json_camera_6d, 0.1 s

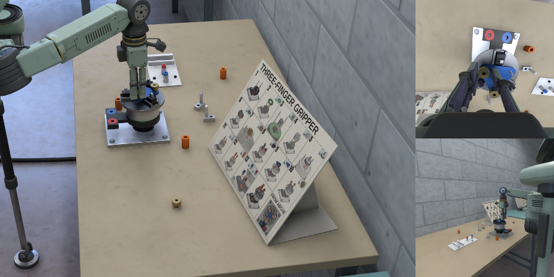R -199 -138 1875, -3 81 58, -29 -56 77, 28. Base. Camera 1139, 3 -81 -58
{"arm": {"position": [-0.199, -0.138, 1.875], "rotation": [-0.956, 0.149, -0.253, -0.293, -0.560, 0.775], "gripper": 0.028}, "base": [0.000, 0.000, 0.000]}

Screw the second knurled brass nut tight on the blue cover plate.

{"arm": {"position": [-0.199, -0.138, 1.875], "rotation": [-0.669, 0.416, -0.616, -0.743, -0.403, 0.534], "gripper": 0.028}, "base": [0.000, 0.000, 0.000]}
